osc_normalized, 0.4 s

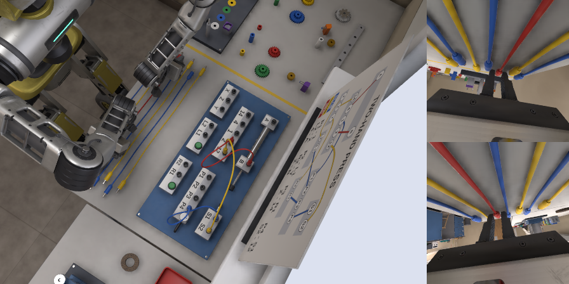R 274 -198 18, -3 -77 -64, 100 -3 0, 16. L 279 245 18, 0 77 -63, -100 0 0, 15. Base. Camera 649 -335 1163, -10 32 -94, 86 50 8

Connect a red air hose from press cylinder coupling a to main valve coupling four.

[-0.002, 0.001, -0.015, 0.000, 0.000, 0.000, 0.72, 0.001, 0.001, -0.017, 0.000, 0.000, 0.000, 0.73, 0.000, 0.000, 0.000]
